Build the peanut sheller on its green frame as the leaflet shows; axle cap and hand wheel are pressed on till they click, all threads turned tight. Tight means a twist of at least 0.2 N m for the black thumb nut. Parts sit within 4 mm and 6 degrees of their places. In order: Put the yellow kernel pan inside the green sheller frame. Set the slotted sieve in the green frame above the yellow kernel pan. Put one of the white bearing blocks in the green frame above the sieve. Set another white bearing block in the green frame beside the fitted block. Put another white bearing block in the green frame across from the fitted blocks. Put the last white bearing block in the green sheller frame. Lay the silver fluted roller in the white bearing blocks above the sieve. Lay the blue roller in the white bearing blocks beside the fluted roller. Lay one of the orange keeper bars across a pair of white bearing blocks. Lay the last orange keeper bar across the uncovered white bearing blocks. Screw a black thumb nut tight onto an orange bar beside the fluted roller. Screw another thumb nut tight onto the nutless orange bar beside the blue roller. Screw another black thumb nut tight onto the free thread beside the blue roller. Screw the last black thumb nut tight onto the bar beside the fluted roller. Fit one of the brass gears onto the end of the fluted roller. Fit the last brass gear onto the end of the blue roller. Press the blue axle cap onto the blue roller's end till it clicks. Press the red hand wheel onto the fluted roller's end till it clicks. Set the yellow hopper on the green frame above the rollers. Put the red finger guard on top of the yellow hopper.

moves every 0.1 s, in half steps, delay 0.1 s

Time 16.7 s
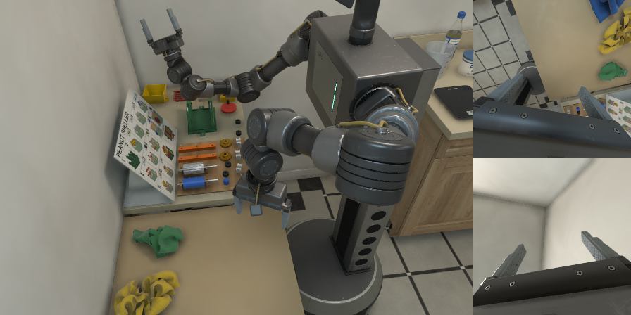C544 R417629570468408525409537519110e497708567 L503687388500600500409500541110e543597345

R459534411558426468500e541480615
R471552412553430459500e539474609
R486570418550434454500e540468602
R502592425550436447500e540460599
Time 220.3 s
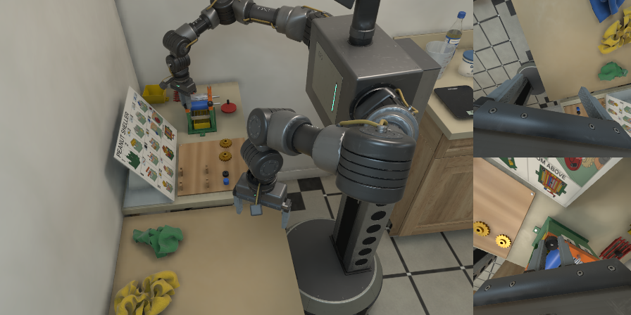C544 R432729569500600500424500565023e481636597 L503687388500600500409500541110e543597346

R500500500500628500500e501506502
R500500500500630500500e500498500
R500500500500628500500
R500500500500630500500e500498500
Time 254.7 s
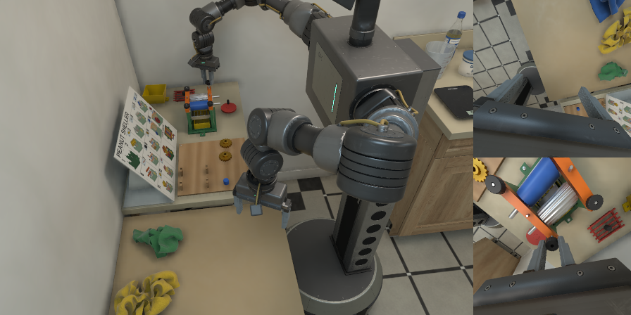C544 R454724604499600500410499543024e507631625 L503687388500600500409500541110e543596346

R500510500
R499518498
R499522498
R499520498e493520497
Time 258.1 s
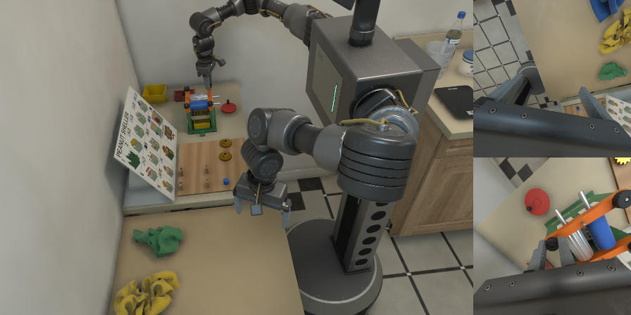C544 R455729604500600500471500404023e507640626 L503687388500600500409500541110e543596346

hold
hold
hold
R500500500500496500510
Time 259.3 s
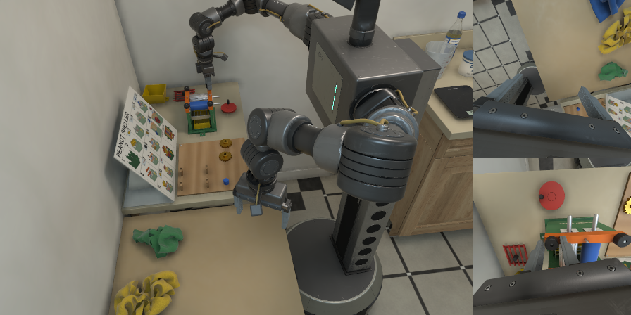C544 R454729604499600500538500407031e507639626 L503687388500600500409500541110e543596346

R500498500500372500500
R499498498500376500500
R500500500500372500500e495488496
R500500500500372500500
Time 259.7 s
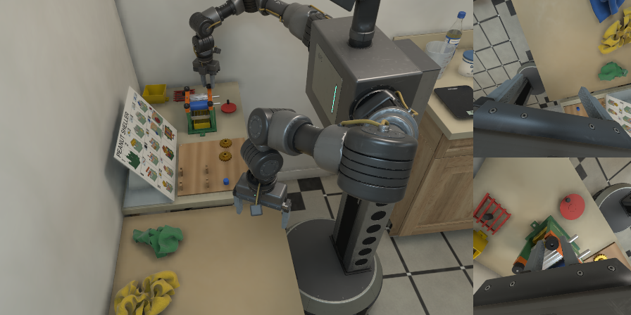C544 R454729604500600500595500470031e507638625 L503687388500600500409500541110e544597346

R500500500500372500500
R500502500500372500500
R500500500501374502500e498486497
R500498500501372502500
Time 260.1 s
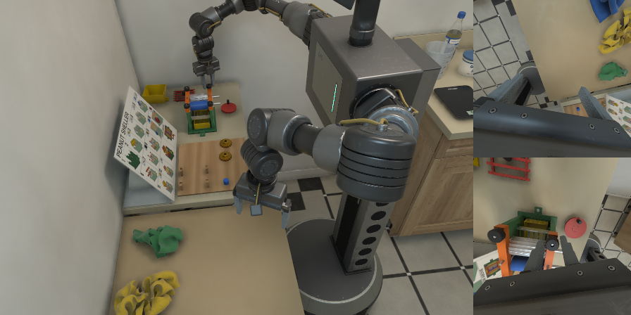C544 R454729604500600500589500545031e506636625 L503687388500600500409500541110e543596346

R502498499500374500500
R502500499500374500500e500502500
R500500500500374500500
R501500502500374500500
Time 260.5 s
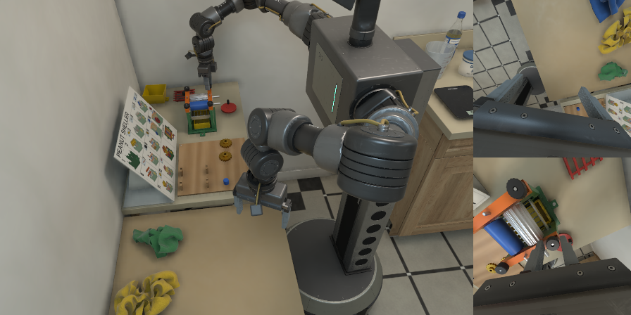C544 R454729604500600500521500598031e506634624 L503687388500600500409500541110e543596346

R500500500500372500500e500502500
R500500500500372500500
R500500500500374500500
R500500500500372500500e501504502
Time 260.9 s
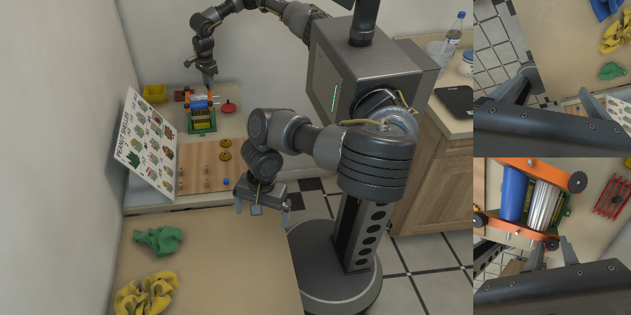C544 R454729604500600500430500572031e506634624 L503687388500600500409500541110e543596346

R500500500500380500500
R501500502500420500500
R500498500500468500500
hold
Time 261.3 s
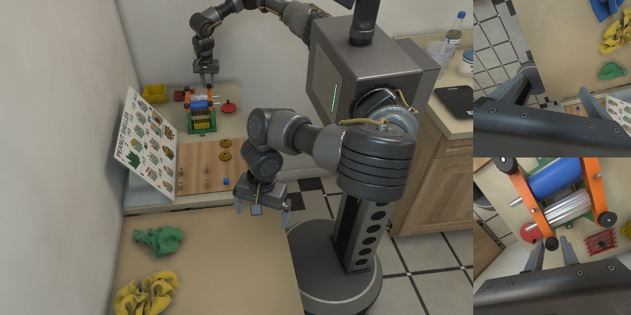C544 R454729604500600500401500514031e506634624 L503687388500600500409500541110e543596346

hold
hold
R500500500500504500468
R500500500500514500500
R500500500500554500500
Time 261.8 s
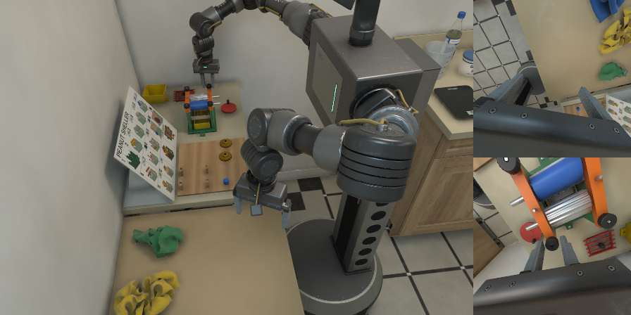C544 R454729604500600500401500512031e506634624 L503687388500600500409500541110e543596346

R500500500500596500500
R500500500500622500500
R500500500500626500500
R500500500500626500500
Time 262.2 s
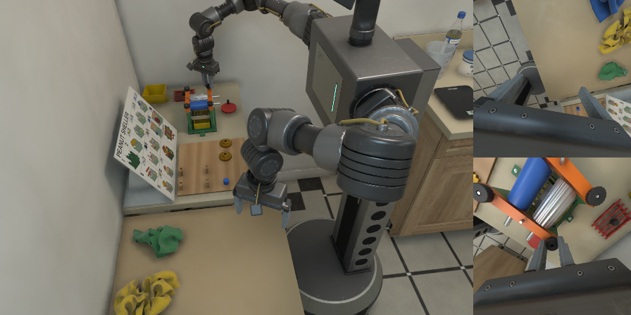C544 R454729604500600500422500563022e506636625 L503687388500600500409500541110e543596346

R500500500500626500500e500502500
R500500500500628500500
R500500500500628500500
R500500500500626500500
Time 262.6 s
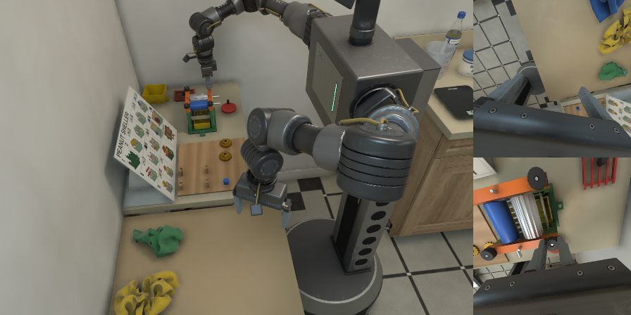C544 R454729604500600500488500599022e506637625 L503687388500600500409500541110e543596346

R500500500500628500500
R500500500500626500500
R500500500500626500500e503506501
R500500500500626500500e500492500
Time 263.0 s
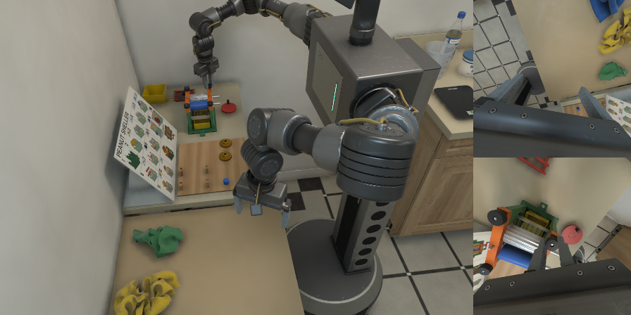C544 R454729604500600500569500572022e507640626 L503687388500600500409500541110e543596346

R500500500500628500500
R499500498500628500500
R499500498500628500500e500504500
R499500498500626500500e498496497
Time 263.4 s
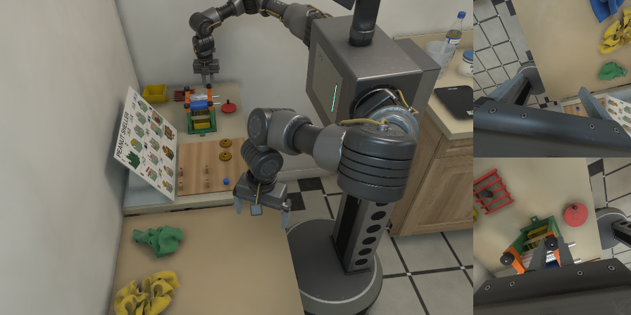C544 R454729604500600500598500481022e507640626 L503687388500600500409500541110e543596346

R499500498500626500500e498492501
R500500500500626500500 Le496504498
R500500500500628500500
R500500500500626500500e502500499
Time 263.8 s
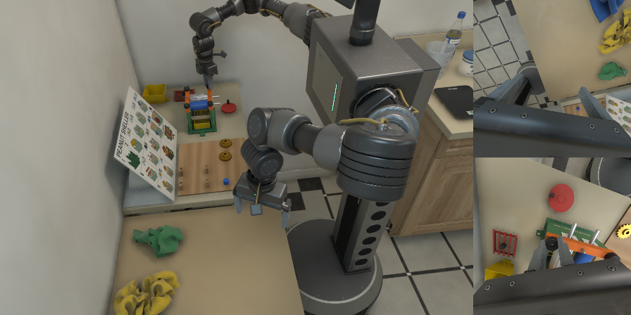C544 R455729604500600500548500412022e507639626 L503687388500600500409500541110e543596346

R500500500500628500500e498494497
R500500500500626500500
R500500500500620500500
R500500500500578500500
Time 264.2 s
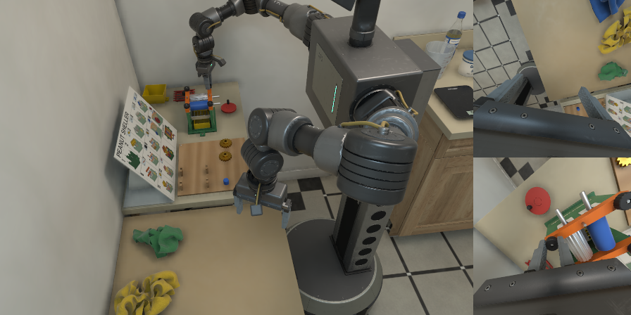C544 R455729604500600500463500407022e507640626 L503687388500600500409500541110e543597345

R500500500500532500500
hold
hold
R500500500500496500510
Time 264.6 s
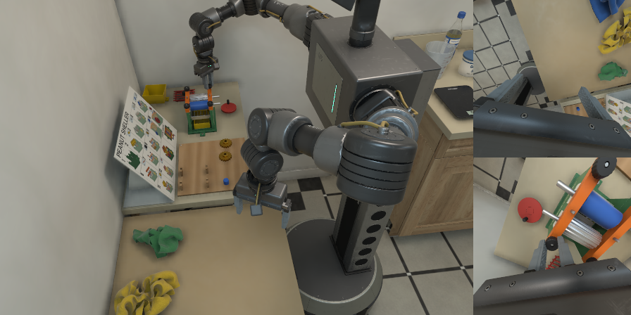C544 R455729604500600500434500425022e507641626 L503687388500600500409500541110e543597345

R500500500500486500500e498490497
R500500500500446500500
R499500498500404500500
R500500500500378500500
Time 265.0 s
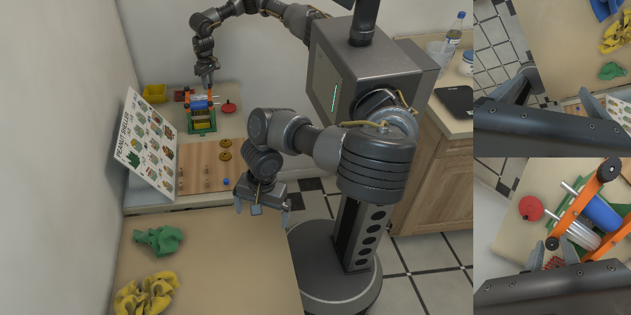C544 R454729604500600500445500416032e507639626 L503687388500600500409500541110e543597345

R500498500500374500500
R500498500500374500500e500488500
R500500500500374500500
R500500500500372500500
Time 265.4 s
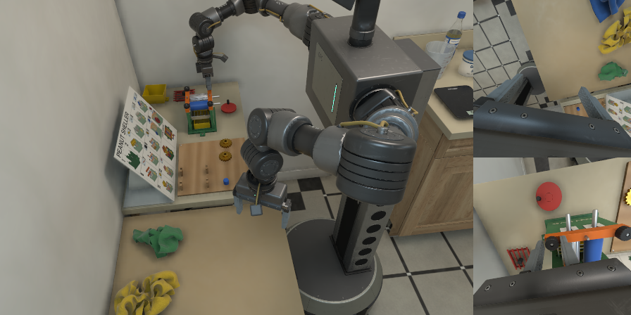C544 R454729604500600500527500404032e507638625 L503687388500600500409500541110e543597346

R500500500500374500500e495488496
R500500500500372500500
R500500500500374500500
R500500500500374500500
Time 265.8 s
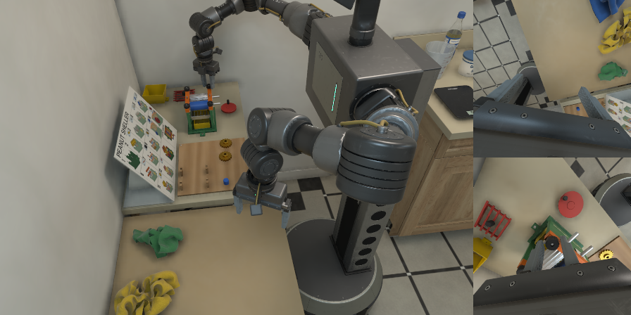C544 R454729604500600500592500460032e506636625 L503687388500600500409500541110e543597345

R500498500501374502500e498490497
R500500500501372502500
R502500499500372500500
R502498499500372500500
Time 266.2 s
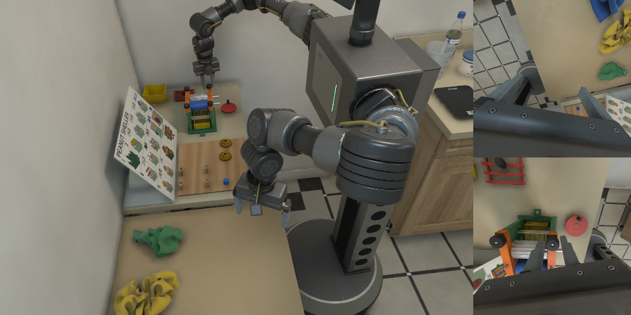C544 R454729604500600500589500545032e506634624 L503687388500600500409500541110e543597345

R500498500500374500500
R501500502500374500500
R500500500500374500500e501506502
R500500500500374500500
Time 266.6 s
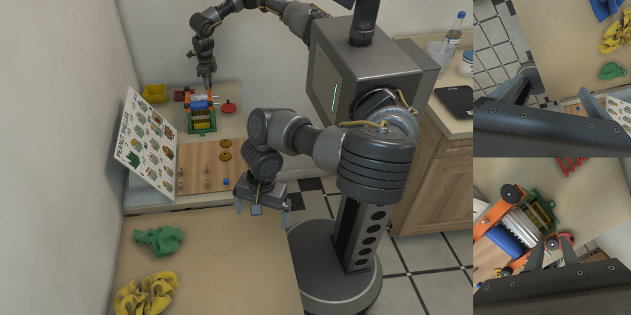C544 R454729604500600500521500598032e506633624 L503687388500600500409500541110e543597345

R500500500500374500500
R500500500500372500500
R500500500500372500500e500500500
R500500500500372500500
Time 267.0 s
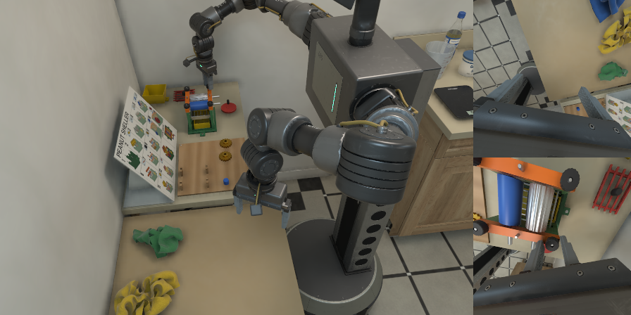C544 R454729604500600500439500579032e506634624 L503687388500600500409500541110e543597345

R500500500500382500500
R500500500500422500500
R502500499500466500500
hold
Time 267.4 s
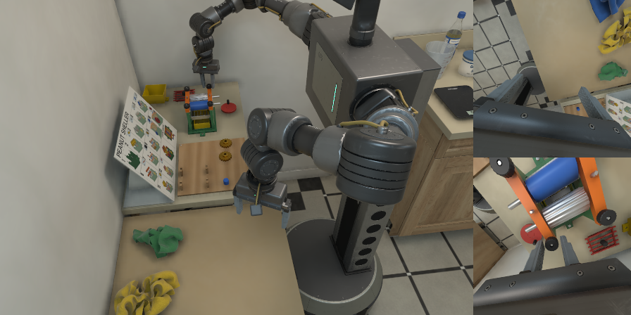C544 R454729604500600500401500514032e505633624 L503687388500600500409500541110e543597345

hold
hold
R500500500500504500468
R500500500500514500500
R500500500500554500500
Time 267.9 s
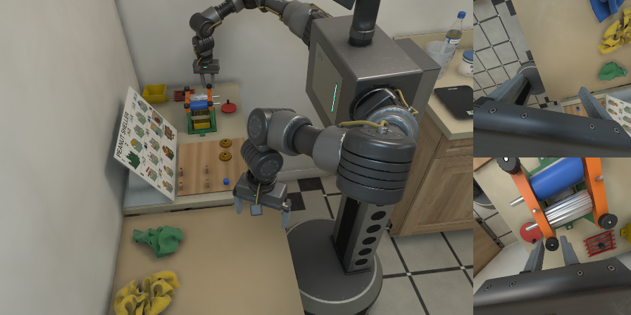C544 R454729604500600500401500511032e505633624 L503687388500600500409500541110e543597345

R500500500500598500500
R500500500500622500500
R500500500500628500500e501508502
R500500500500628500500
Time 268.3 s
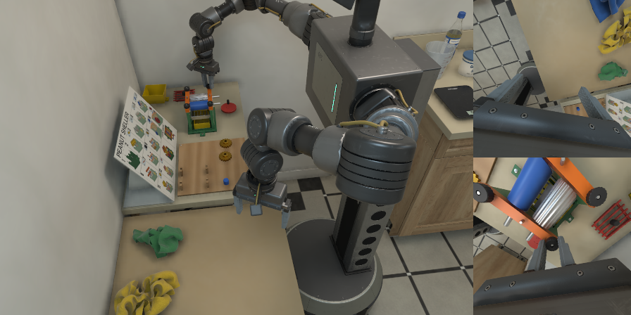C544 R454729604500600500422500562023e506635625 L503687388500600500409500541110e543597345

R500500500500626500500
R500500500500628500500
R502500499500626500500e504508502
R502500499500626500500
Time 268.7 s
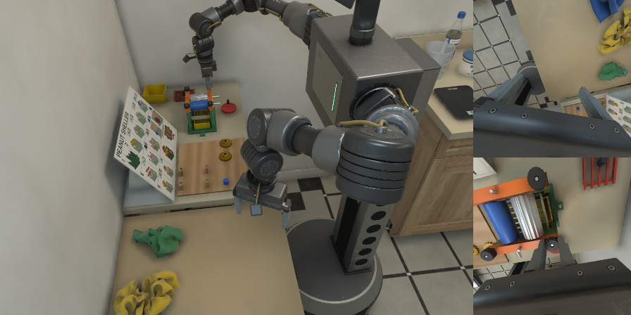C544 R454729604500600500499500600023e506637625 L503687388500600500409500541110e543597345

R502500499500628500500
R502500499500630500500
R502500499500626500500e501502502
R501500497500628500500
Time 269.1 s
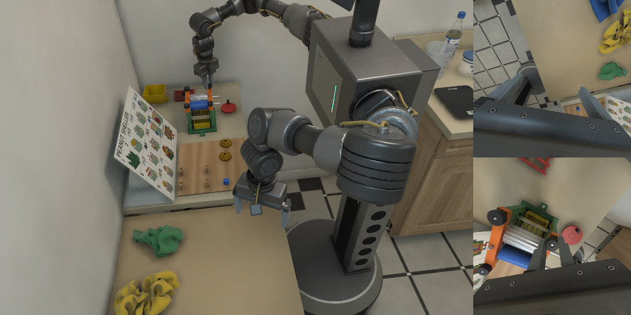C544 R454729604500600500576500565023e507639626 L503687388500600500409500541110e543597346

R501500497500626500500
R501500497500626500500e500502500
R499498498500628500500
R499498498500628500500e499498498
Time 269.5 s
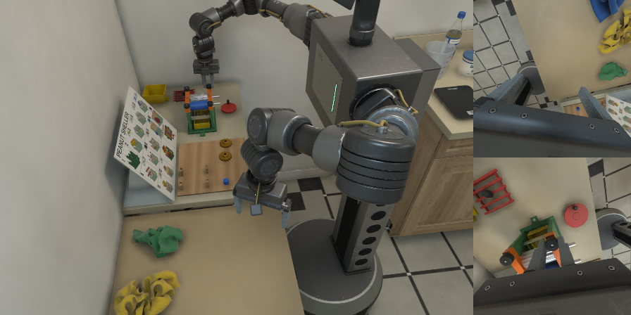C544 R454729604500600500598500482023e507640626 L503687388500600500409500541110e543597345

R499500498500626500500
R499498498500628500500e500498500
R499498498500628500500e499492503
R499498498500628500500
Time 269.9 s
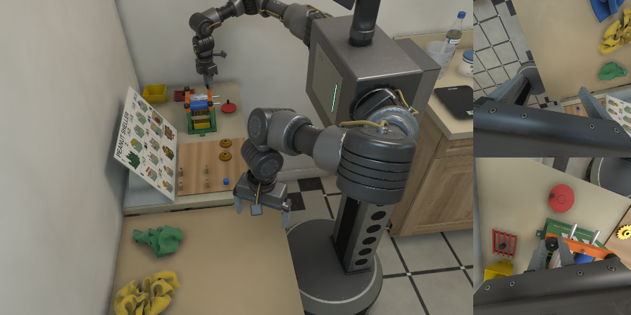C544 R455729604500600500548500413023e507640626 L503687388500600500409500541110e543597345

R499498498500628500500
R497498499500628500500
R497498499500618500500e502504499
R498498501501580502500
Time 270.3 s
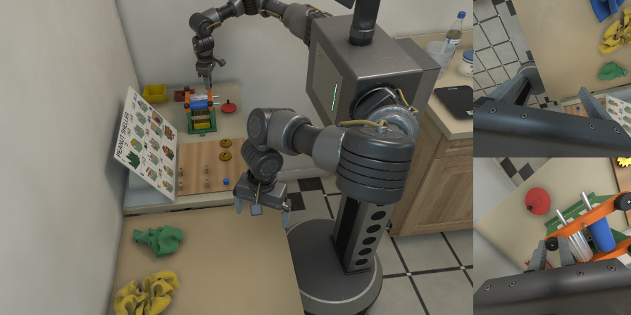C544 R455729604500600500463500407023e507641626 L503687388500600500409500541110e543597345

hold
hold
R498498501500500500500
hold
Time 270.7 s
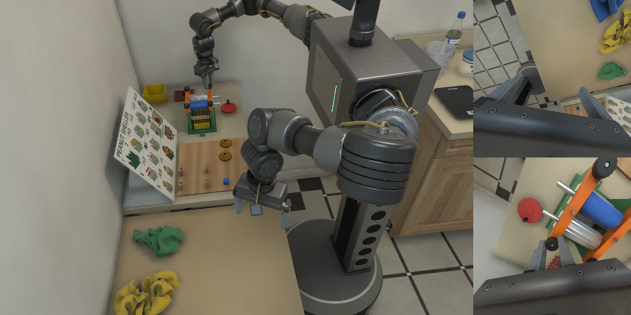C544 R455729604500600500433500425023e507641626 L503687388500600500409500541110e543597345

hold
R498498501500496500510
R498498501500486500508
R498498501500446500500
R500500500500402500500
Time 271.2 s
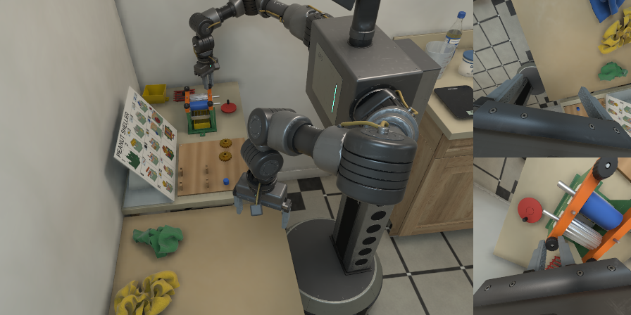C544 R454729604500600500436500423030e507641626 L503687388500600500409500541110e543597345

R502500499500376500500e498492497
R502500499501374502500
R500500500501374502500
R501500502500374500500e499488498
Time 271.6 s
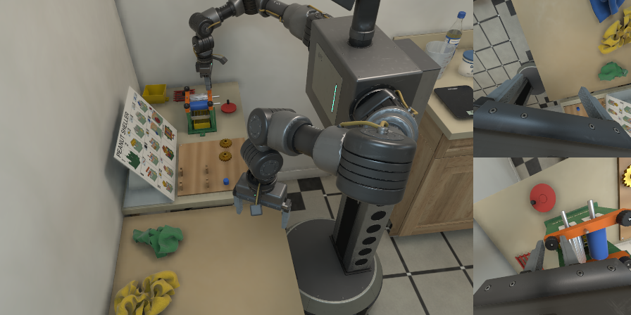C544 R454729604500600500506500400031e507640626 L503687388500600500409500541110e543597346

R500500500500372500500
R500498500500372500500
R500500500502374499500
R500500500500372500500e496488498
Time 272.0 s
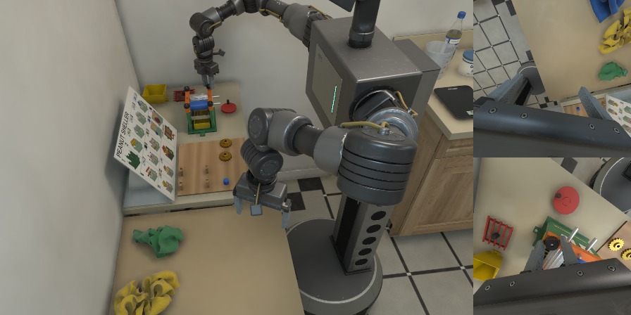C544 R454729604500600500581500441031e507638625 L503687388500600500409500541110e544598346

R500500500500372500500
R500500500500372500500
R500500500501372502500e499490498
R500498500501374502500
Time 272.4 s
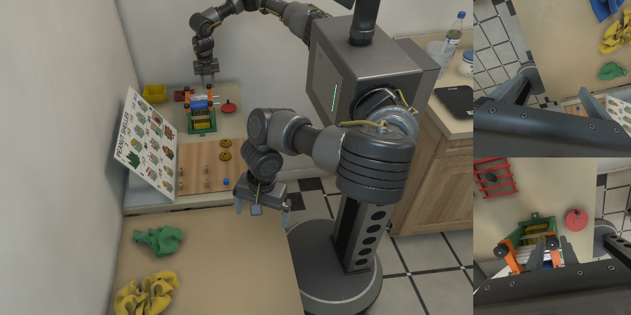C544 R454729604500600500597500525031e506636625 L503687388500600500409500541110e543597345

R502498499500374500500
R502500499500374500500
R500500500500372500500
R500500500500374500500
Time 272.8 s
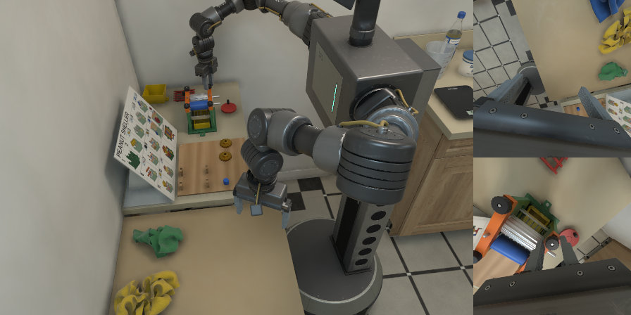C544 R455729604500600500542500591031e506634624 L503687388500600500409500541110e543597345

R500500500500372500500
R500500500500372500500e500502500
R500500500500372500500
R501500502500372500500
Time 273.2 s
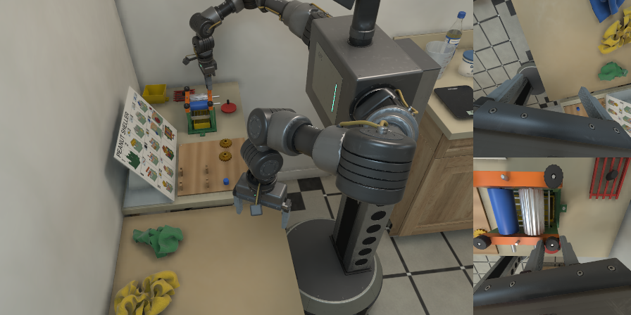C544 R454729604500600500457500590031e506634624 L503687388500600500409500541110e543597345

R500498500500374500500e500502500
R500500500500382500500
R500500500500424500500
R500500500500466500500
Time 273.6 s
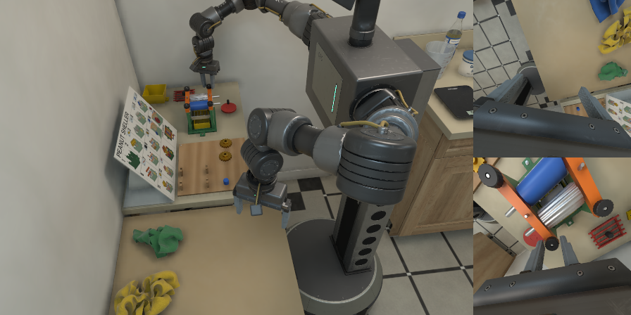C544 R454729604500600500403500526031e506634624 L503687388500600500409500541110e543597345

hold
hold
R502500499500504500469
R500500500500516500500
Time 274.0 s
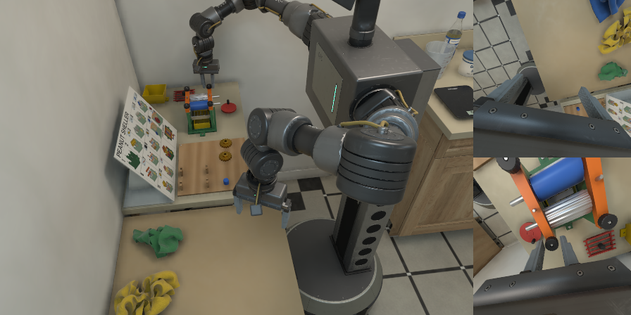C544 R454729604500600500401500511031e506634624 L503687388500600500409500541110e543597345

R500500500500556500500
R500500500500596500500
R500500500500622500500
R500500500500626500500
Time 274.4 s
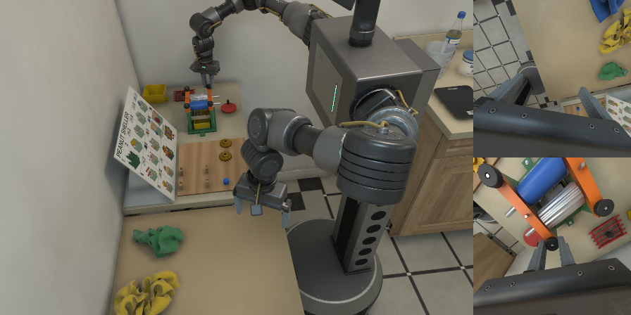C544 R454729604500600500410500544024e506635625 L503687388500600500409500541110e543597345

R500500500500628500500
R500500500500626500500e500506500
R500500500500626500500
R500500500500628500500
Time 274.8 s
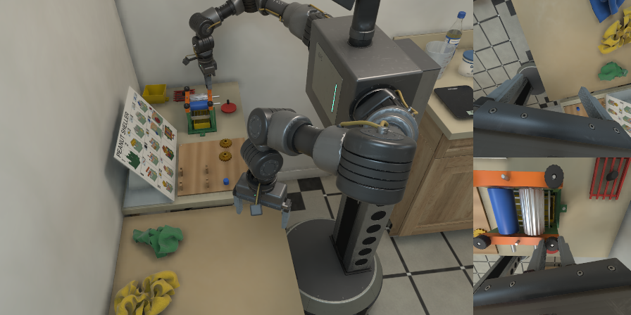C544 R454729604500600500477500597024e506637625 L503687388500600500409500541110e543597345

R502500499500628500500
R502500499500628500500
R502500499500628500500e502506499
R502500499500628500500
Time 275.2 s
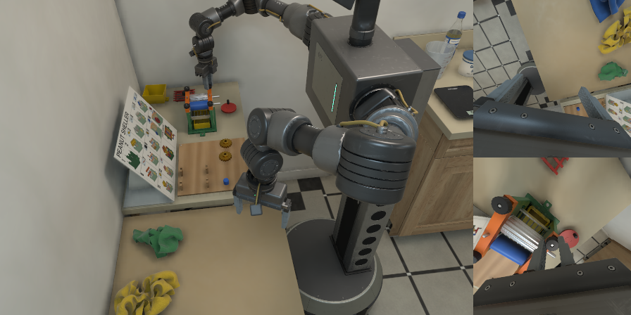C544 R454729604500600500560500580024e507640626 L503687388500600500409500541110e543597345

R501500497500626500500e500500500
R501500497500628500500e498496497
R499500498500626500500
R499500498500626500500
